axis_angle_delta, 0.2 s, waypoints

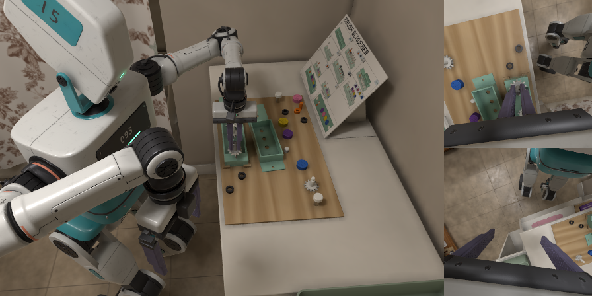R 400 -184 284, 0 0 -100, 0 100 0, 128. L 333 262 97, 1 -1 -100, -91 -42 -1, 13. Base. Camera 641 -458 926, -30 61 -73, 91 42 -2

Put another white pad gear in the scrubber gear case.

right position: 0.0 0.0 0.0; rotation: -0.90 -0.43 0.04 0.1
left position: -2.3 4.8 -0.1; rotation: 0.07 0.23 0.97 2.1; gripper: 0.0
base: 0.0 0.0 0.0
